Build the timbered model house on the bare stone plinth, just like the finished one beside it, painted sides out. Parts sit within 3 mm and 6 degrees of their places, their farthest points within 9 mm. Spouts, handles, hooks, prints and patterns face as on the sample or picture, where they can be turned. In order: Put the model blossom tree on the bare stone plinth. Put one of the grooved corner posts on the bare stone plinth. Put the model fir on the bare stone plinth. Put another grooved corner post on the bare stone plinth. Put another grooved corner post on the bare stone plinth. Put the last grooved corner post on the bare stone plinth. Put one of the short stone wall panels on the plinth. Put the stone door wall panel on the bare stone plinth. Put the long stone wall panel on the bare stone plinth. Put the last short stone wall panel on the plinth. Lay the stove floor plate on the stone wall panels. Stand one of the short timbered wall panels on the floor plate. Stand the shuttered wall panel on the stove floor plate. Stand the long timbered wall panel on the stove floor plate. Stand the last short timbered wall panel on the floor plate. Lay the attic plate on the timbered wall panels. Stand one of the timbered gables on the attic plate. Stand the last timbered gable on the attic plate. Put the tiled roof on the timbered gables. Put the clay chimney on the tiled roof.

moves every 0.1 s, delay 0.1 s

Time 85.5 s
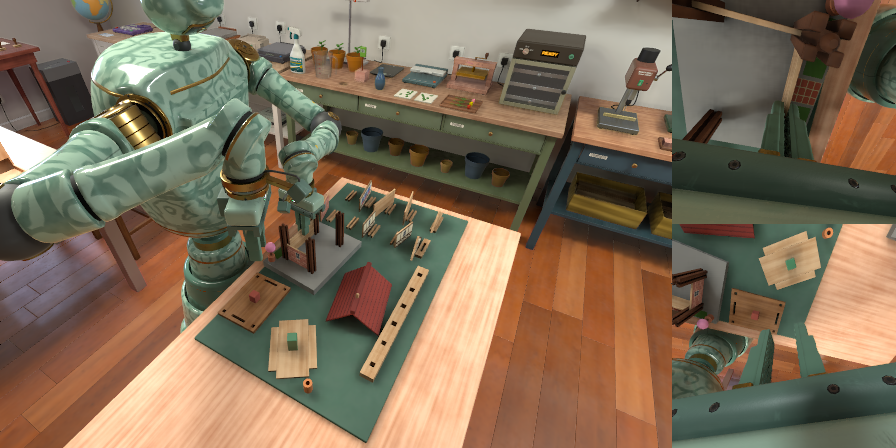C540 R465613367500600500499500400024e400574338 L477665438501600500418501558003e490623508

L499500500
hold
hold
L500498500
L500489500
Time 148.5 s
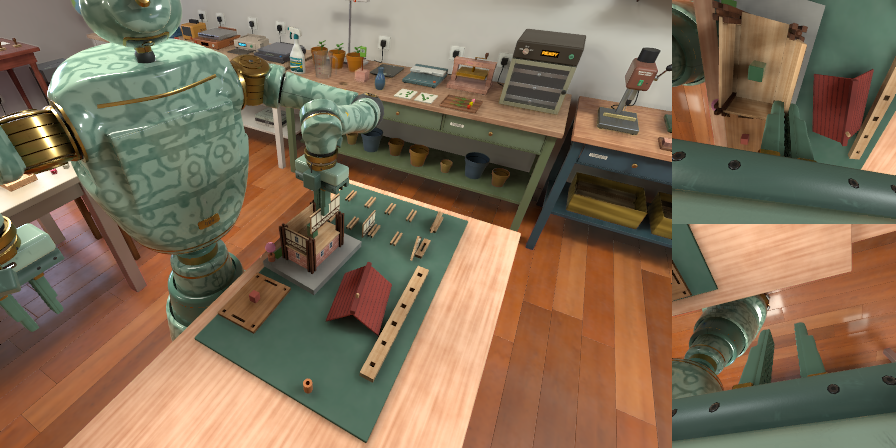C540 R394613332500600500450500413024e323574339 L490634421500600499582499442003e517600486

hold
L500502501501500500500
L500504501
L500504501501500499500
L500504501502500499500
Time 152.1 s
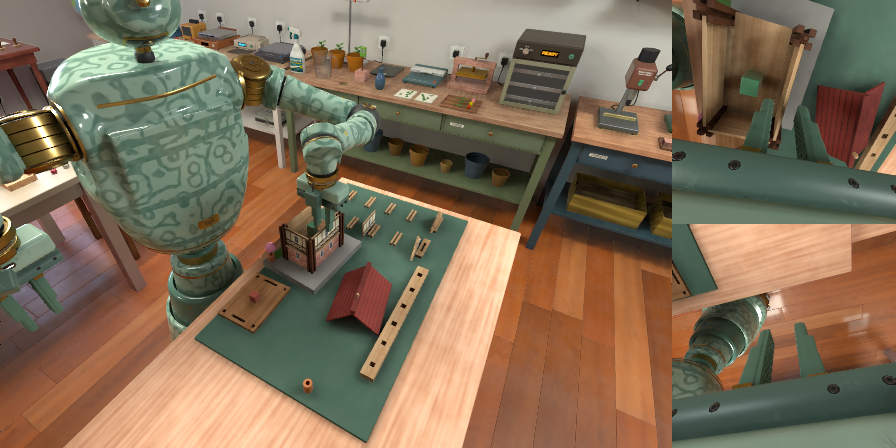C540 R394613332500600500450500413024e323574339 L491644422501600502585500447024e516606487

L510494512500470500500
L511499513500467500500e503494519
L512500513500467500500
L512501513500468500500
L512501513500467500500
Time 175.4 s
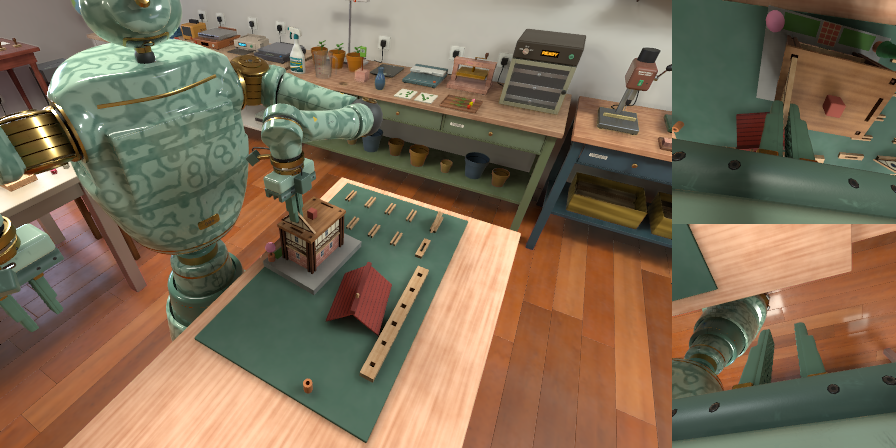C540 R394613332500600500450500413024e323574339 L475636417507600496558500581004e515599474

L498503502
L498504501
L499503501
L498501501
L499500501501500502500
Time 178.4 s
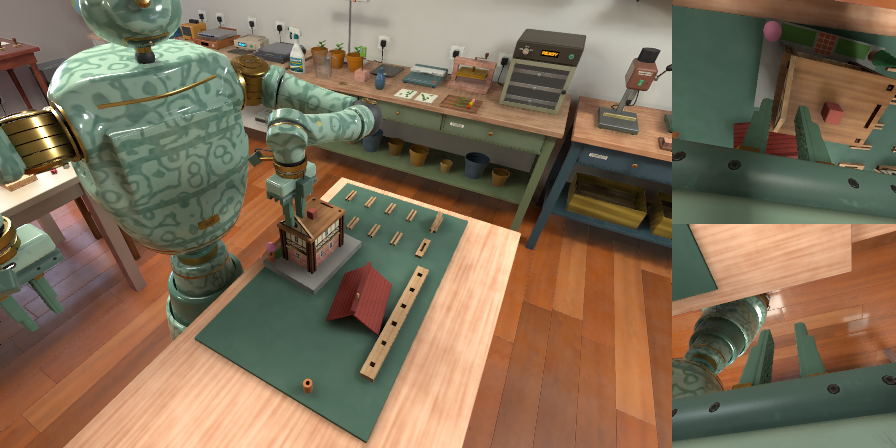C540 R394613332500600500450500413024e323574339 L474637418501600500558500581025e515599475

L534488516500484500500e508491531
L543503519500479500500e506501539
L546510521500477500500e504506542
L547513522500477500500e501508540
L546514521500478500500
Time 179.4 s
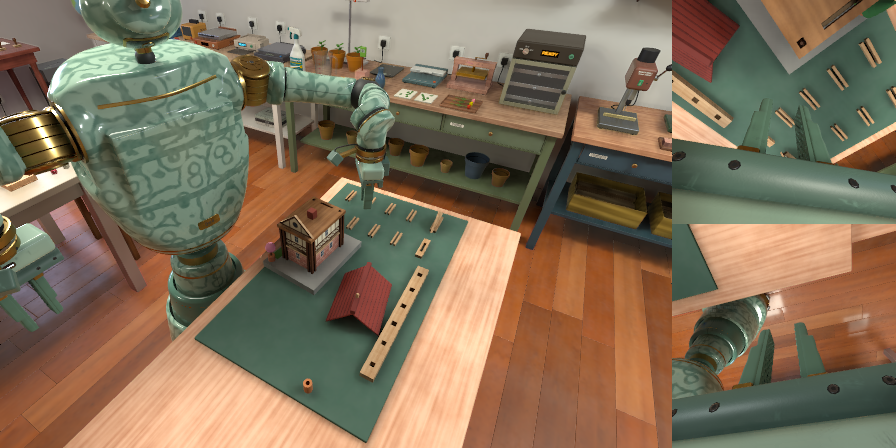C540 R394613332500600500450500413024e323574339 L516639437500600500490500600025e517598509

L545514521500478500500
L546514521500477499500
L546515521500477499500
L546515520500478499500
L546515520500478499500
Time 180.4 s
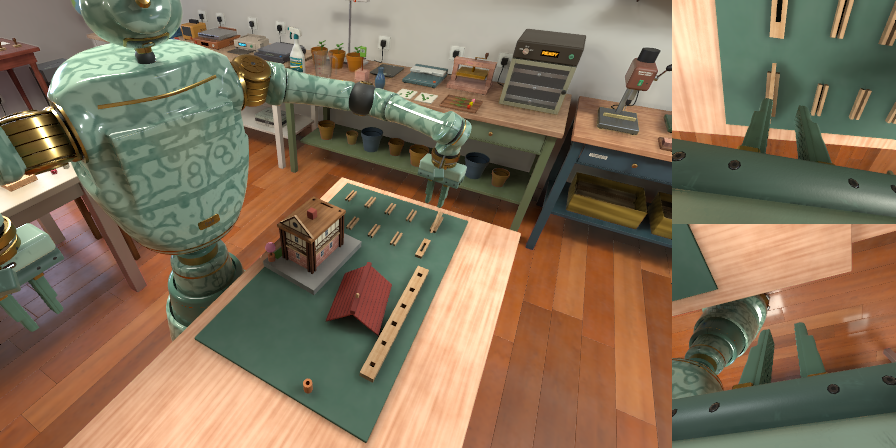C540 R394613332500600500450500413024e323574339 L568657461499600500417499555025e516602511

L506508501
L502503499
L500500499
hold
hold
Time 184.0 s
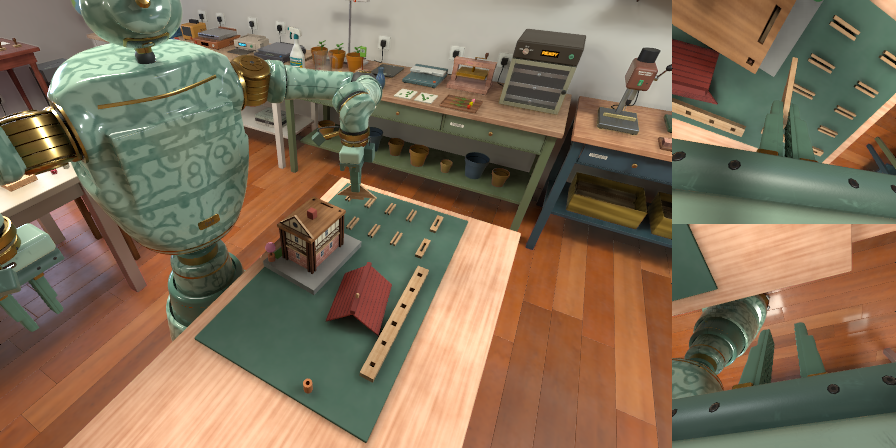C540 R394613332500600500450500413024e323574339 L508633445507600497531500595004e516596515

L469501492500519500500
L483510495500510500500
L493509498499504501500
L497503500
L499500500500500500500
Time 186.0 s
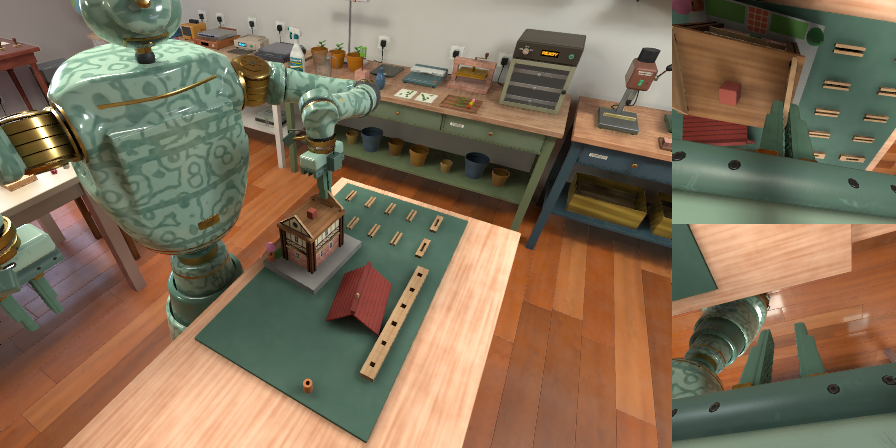C540 R394613332500600500450500413024e323574339 L491638442506600496558500582004e517599509

L501503499503500504500
L501504500
L501505500
L501504500
L501503501
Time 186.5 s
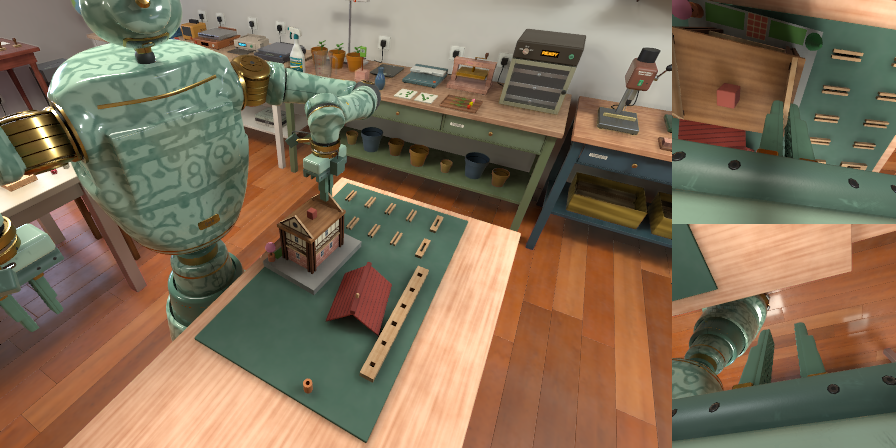C540 R394613332500600500450500413024e323574339 L492639442500600500558500582004e517600508

hold
hold
L500504500
L500506500
L500507500
L500509500
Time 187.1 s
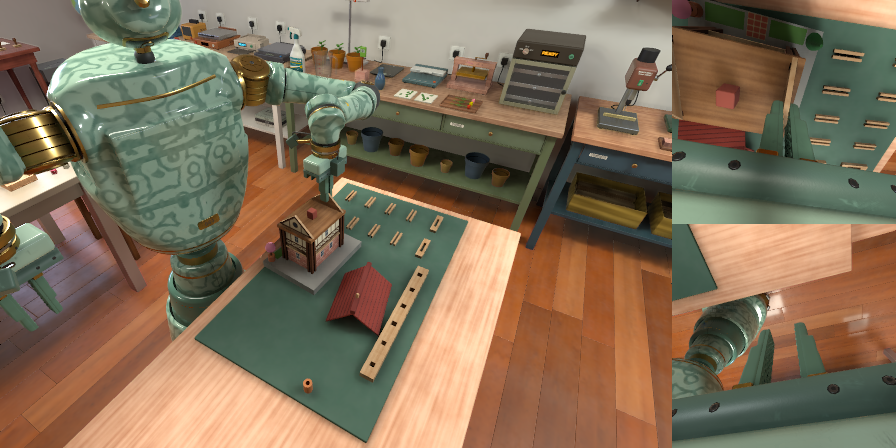C540 R393613332500600500450500413024e323574339 L492639442500600499558500582004e517600508

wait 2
L501506501
L501503501500500500521
L500502500
L500501500
hold
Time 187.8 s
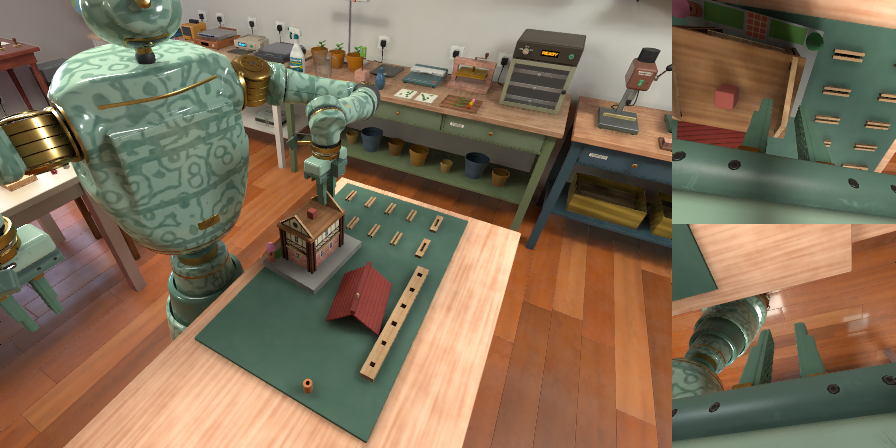C540 R394613332500600500450500413024e323574339 L492640442500600500558500582025e517601508

L500497501
L500490500
L501482499500499500500
L503476492500493500500
L505476485500484500504
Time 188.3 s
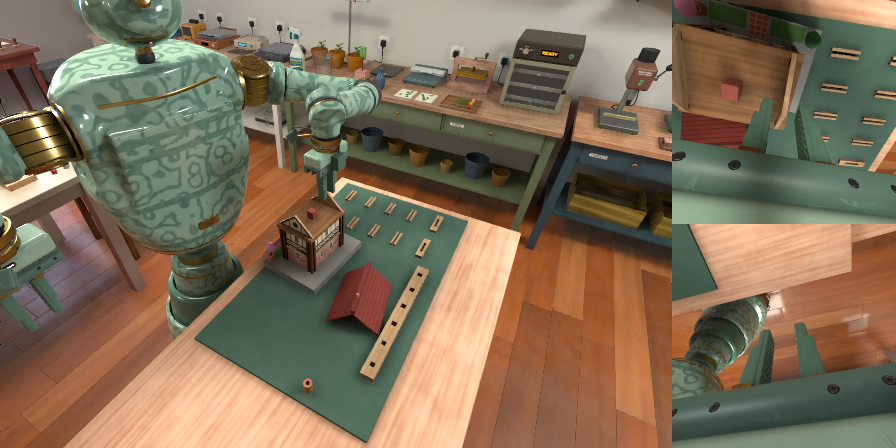C540 R394613332500600500450500413024e323574339 L492635441500600499556500583025e517598508

L509486477500476500500
L511496472500471500500e502496475
L512501470500469500500
L512503470500468500500
L512504470500468499500
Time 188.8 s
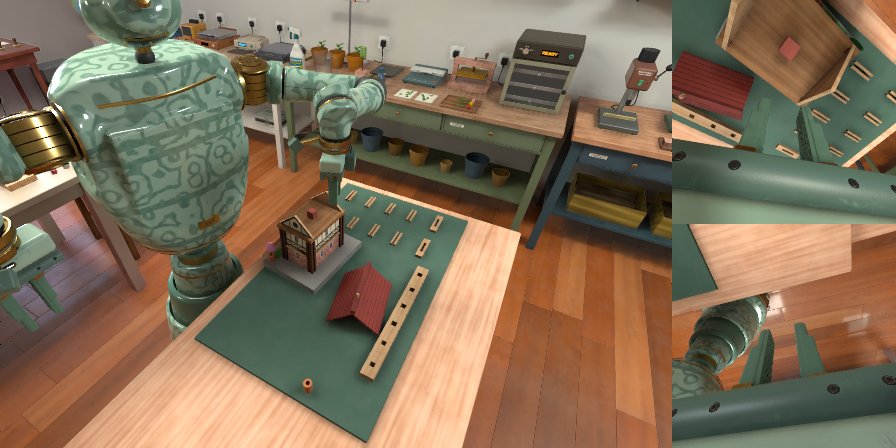C540 R394613332500600500450500413024e323574339 L497630429500600500515500599029e519592496

L512505470499468499500
L512508469499468500500
L512512469499468500500
L512517470499468500500
L512521470499469499500
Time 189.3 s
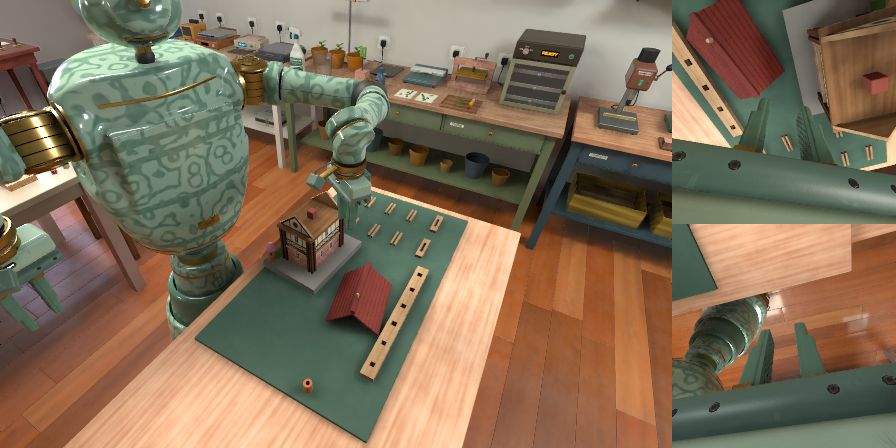C540 R394613332500600500450500413024e323574339 L504635410500600500450500587029e518590482

L512524470500469499500
L511526470500468500500
L511527471499469500500e489515475
L510527474499473499500
L507524482499481499500
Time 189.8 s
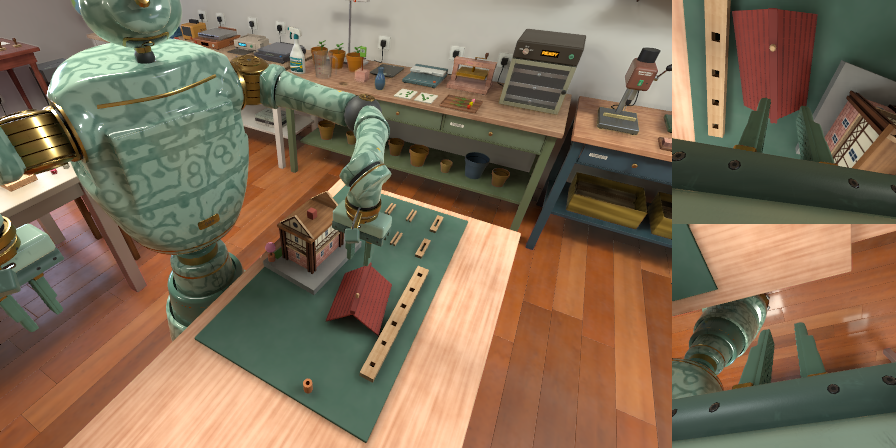C540 R394613332500600500450500413024e323574339 L511648394499600501410499544029e514595468

L504520490499489499500
L501512496
L500503499499499500500
hold
hold
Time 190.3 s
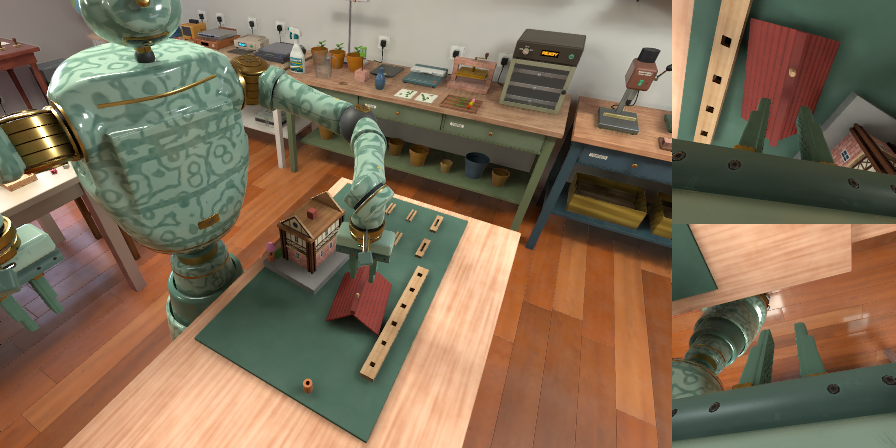C540 R394613332500600500450500413024e323574339 L513655390500600500405500530029e511599463

L499506501
L499512501
L500515501
L500515500
L500513500
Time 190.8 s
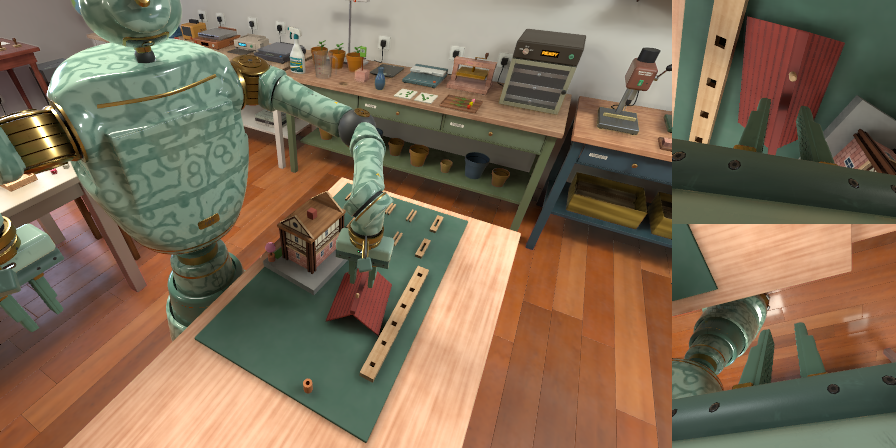C540 R394613332500600500450500413024e323574339 L513660390500600500405500530029e510602463

L500511501
L500506501
L500502501500500500470
hold
hold
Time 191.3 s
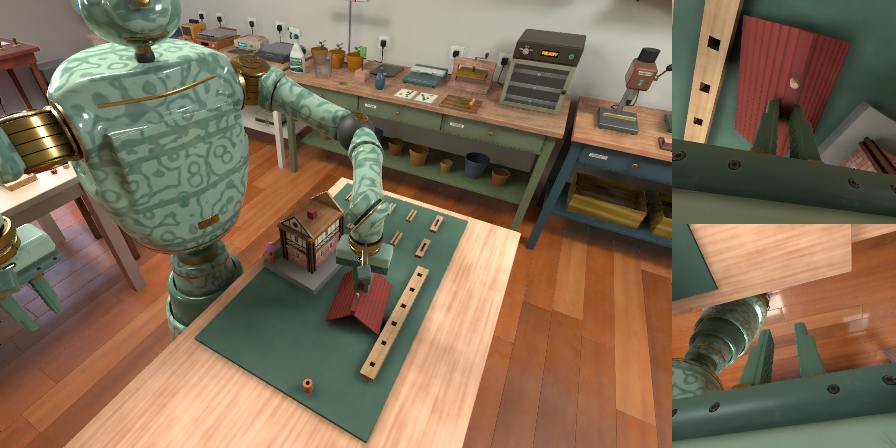C540 R394613332500600500450500413024e323574339 L513664390500600500405500530010e509604463

hold
L499498500
L499491500
L499483500500501500500
L499473502500504500500
L498463504500509500500
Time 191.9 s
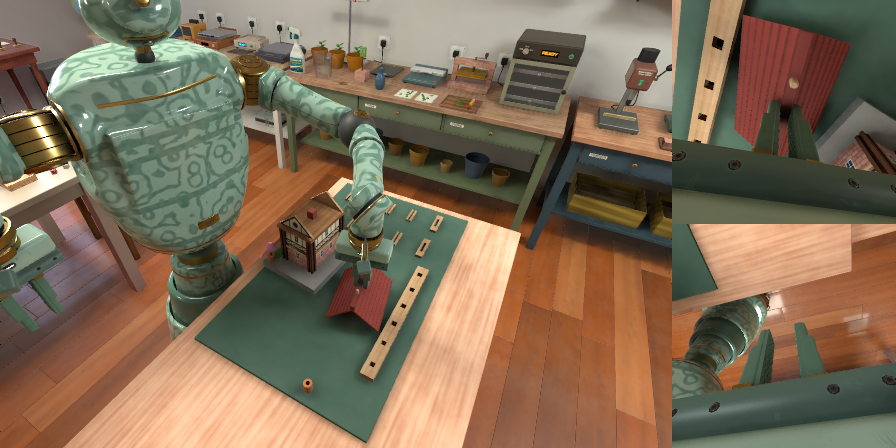C540 R394613332500600500450500413024e323574339 L512659390500600500405500532010e510602463

L495455507500516500500
L494450509500522500500
L493448510500524500500
L492448510501526500500
L491451511501529500500
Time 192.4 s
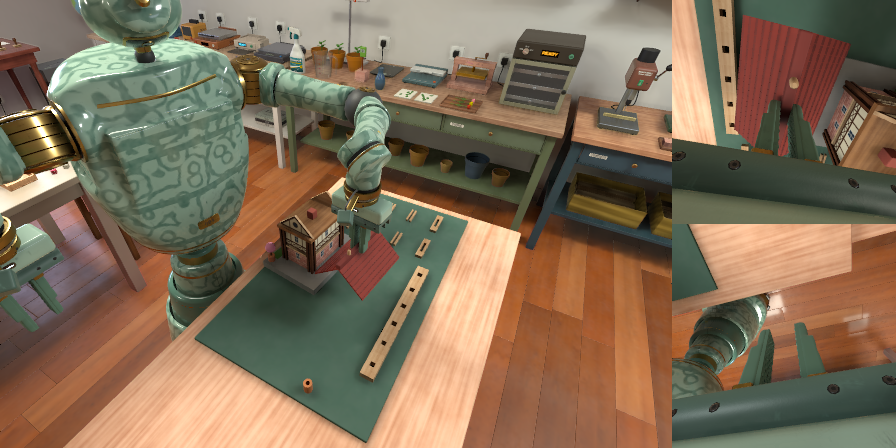C540 R394613332500600500450500413024e323574339 L510633394500600499422501563010e514590466

L491456513501530501500
L491467514500531501500
L490478513500533500500
L490489513501533500500
L491495513501532500500
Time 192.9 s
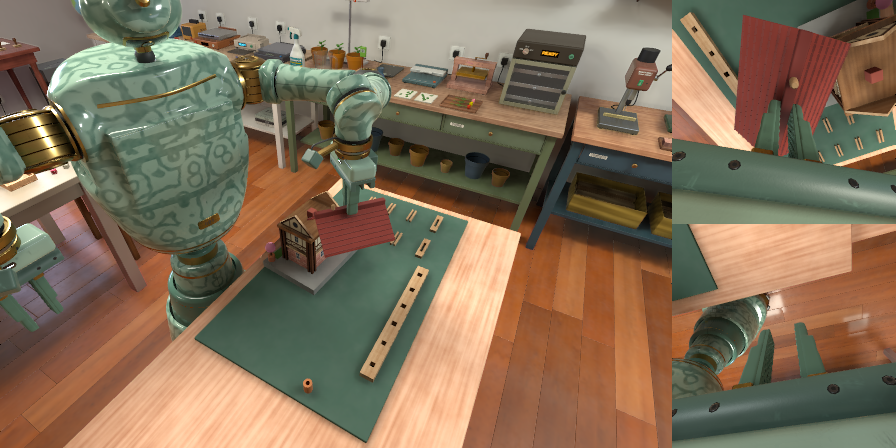C540 R394613332500600500450500413024e323574339 L504615401500600499472501596010e515580470

L491499513500532500500
L490499514500532501500
L490499514500533501500e503500510
L490499513500532500500e503497510
L490498513500532500500e502497508
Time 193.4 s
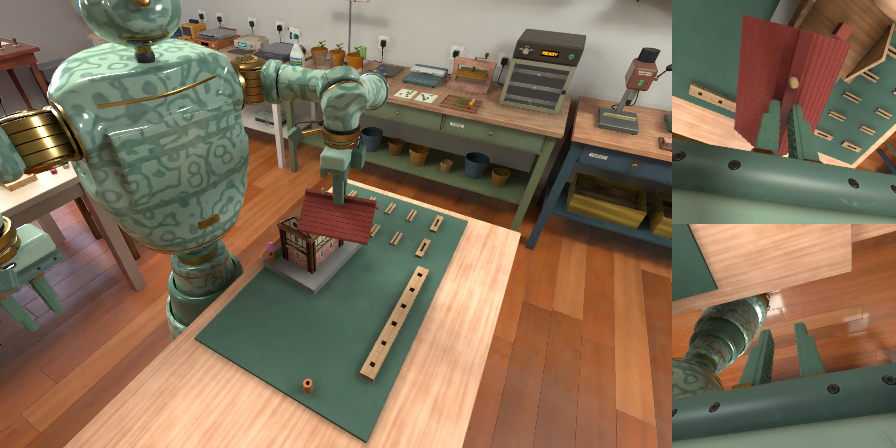C540 R394613332500600500450500413024e323574339 L500615408500600500528500596010e517582475

L490498513500532500500e502499509
L490499514500532500500e502499509
L490499514501532500500e502499508
L491499513501533500500e502498509
L490499513500532500500e502499510
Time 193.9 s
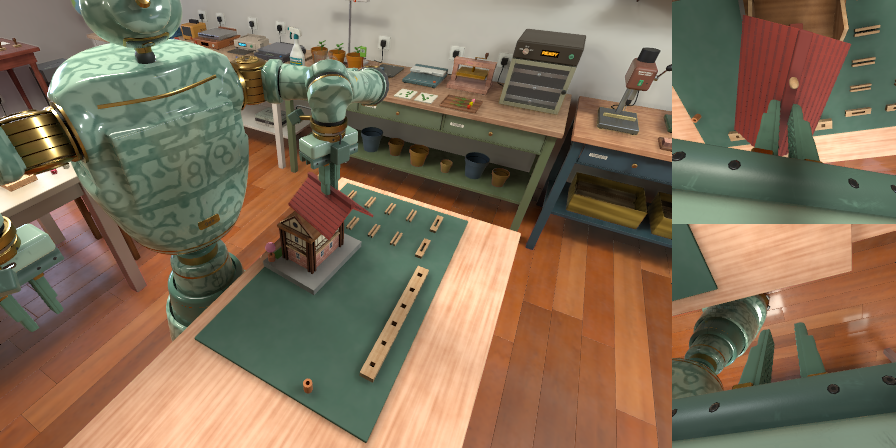C540 R394613332500600500450500413024e323574339 L494615416501600500582499557010e518582480

L490499514500532501500e502498511
L490498514500532501500e501498508
L490498513500532500500e501497508
L490499513500532500500e501499508
L490499513500532500500e501498508
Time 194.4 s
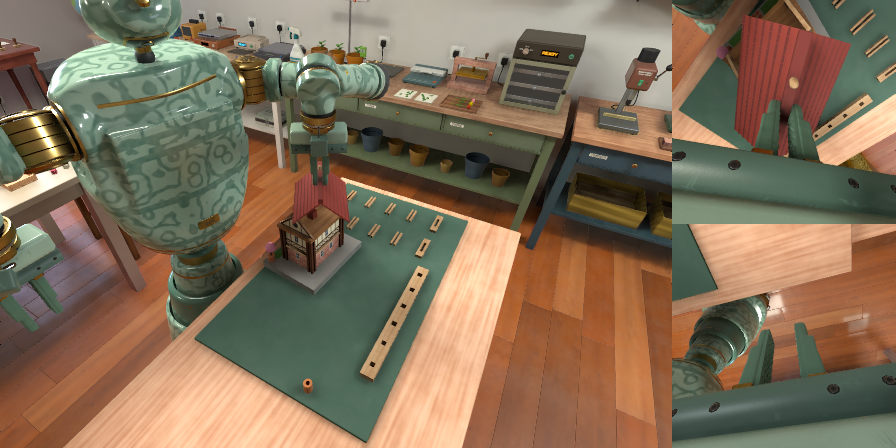C540 R394613332500600500450500413024e323574339 L489614422500600500600500505010e519581485

L491501513500532500500e501501507
L492506512500530500500e501504508
L492513511500526500500e501510507
L494521508500518500500
L497527504501509501500
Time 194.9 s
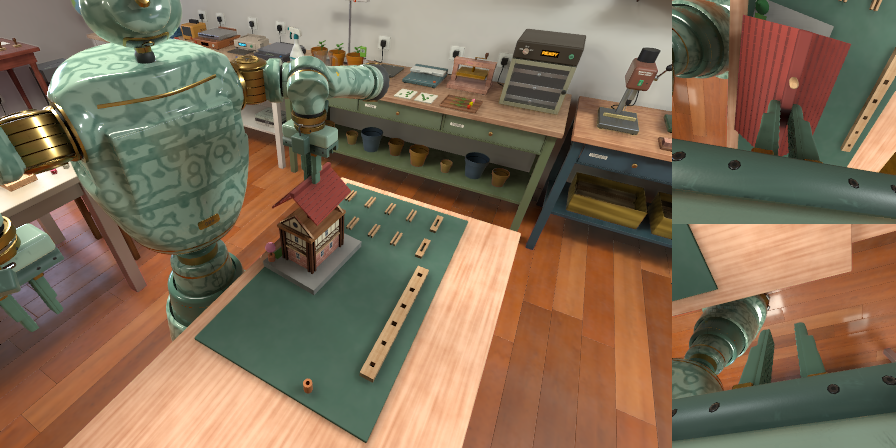C540 R394613332500600500450500413024e323574339 L484619429501600499584499447010e519583489

L499525501
L499520501500501500500
L499511501
hold
hold
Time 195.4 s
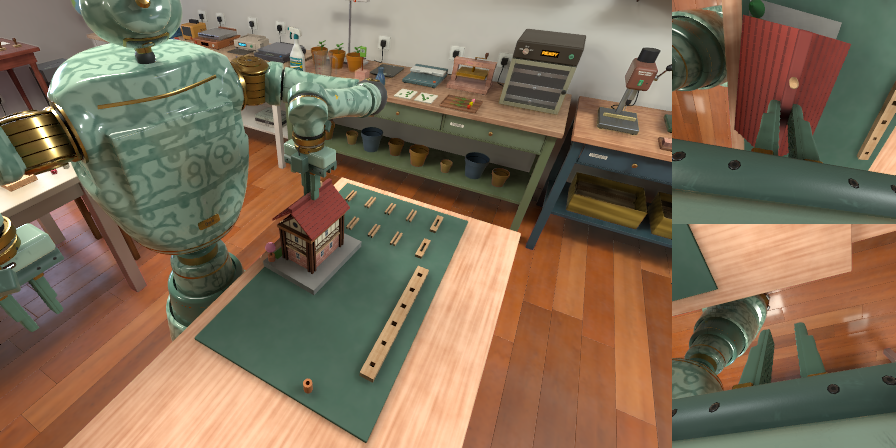C540 R394613332500600500450500413024e323574339 L483629430500600500581500442010e519593490

hold
L500501500
L500503500
L500504500500499499500
L499505500
L499505501
L500504501
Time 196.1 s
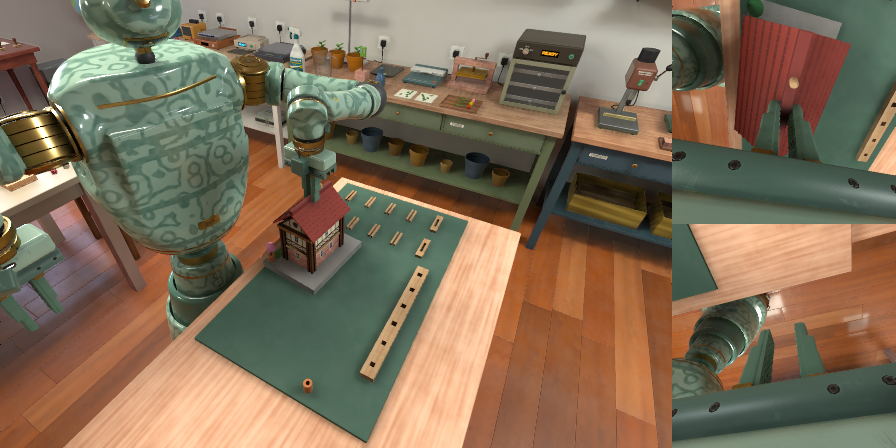C540 R394613332500600500450500413024e323574339 L483631430501600500582499443010e519594490

L500503500499500500500
L500504500
hold
L500499500
hold
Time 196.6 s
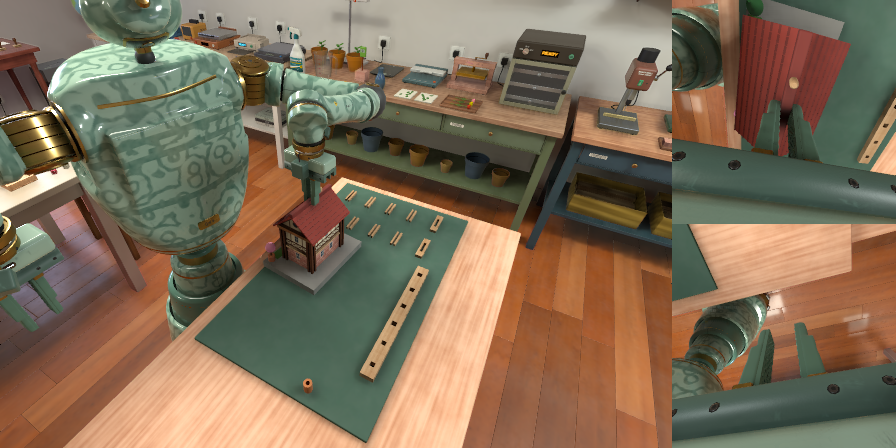C540 R394613332500600500450500413024e323574339 L483633430501600499582499443010e519596491

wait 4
R501500500
R509505501499498499500
R520511502499497498514 L500500501500500500520
R532517502498495497500
R542522502498493495500 L500499500
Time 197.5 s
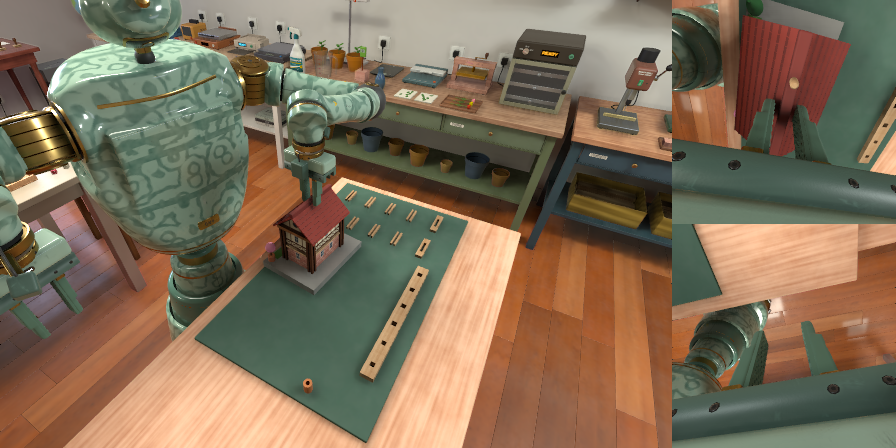C540 R400617332502600499453500412038e326574337 L483633430501600499582499443030e519596491

R547525503498492494500 L500491500
R549526503497491494500 L501481502
R550526503497491494500 L507474509500498500500
R550526503498492493500 L515473518500495500500
R550526504498492493500 L523480529500492500500
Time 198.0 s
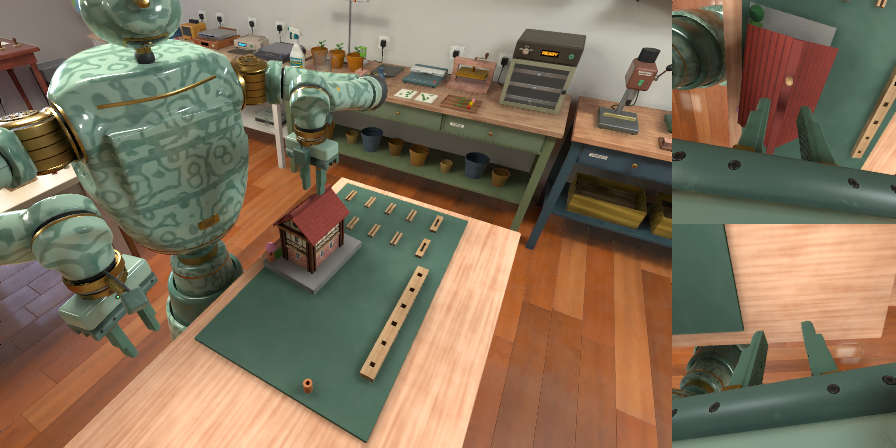C540 R423629334510599496466499406038e346577331 L485626431501600499583499444030e519590493

R550526504498491493500 L529488536501491500500
R549526504498491493500 L533493540501490500500
R549526503498492493500 L533494540500490500500
R550526503498492493500 L532494540500490500500
R550526503498492493500 L533494540501489500500
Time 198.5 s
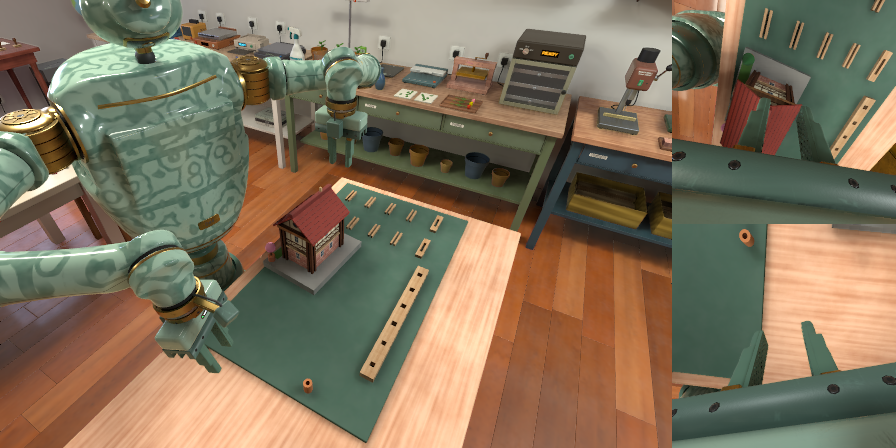C540 R454645336523597496483500401038e367587331 L502618453501600499592499460030e516585518

R550526503499492493500 L533495540501489500500
R549526503499492493500 L533495540501490500500
R547526504499492493500 L533494540501490500500
R541526503499493494500 L532494539501490500500
R530523502499495495500 L531494538501490499500
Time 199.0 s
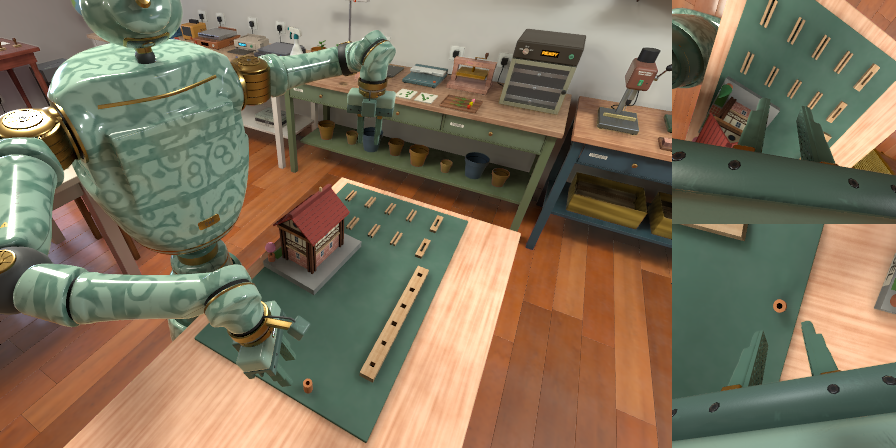C540 R480660338534594499498500400038e387599338 L520615474500600499598500480030e505583540

R517518501499497497500 L528495535501491499500
R507510500 L521496527500493500500
L515497518500496500500
R500500500500500499500 L508498509501498499500
hold
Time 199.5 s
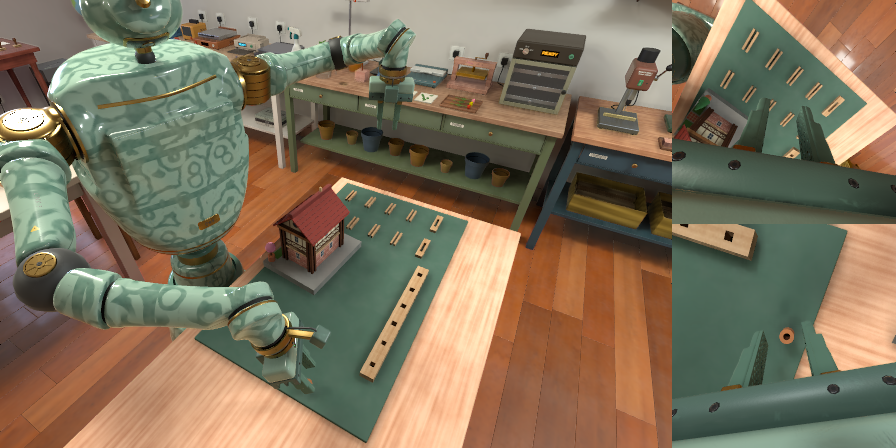C540 R487667338538593500502499400038e395605343 L533613489500600500600500492030e498581549

hold
hold
R499507500e501500500
R499516499
R499518499
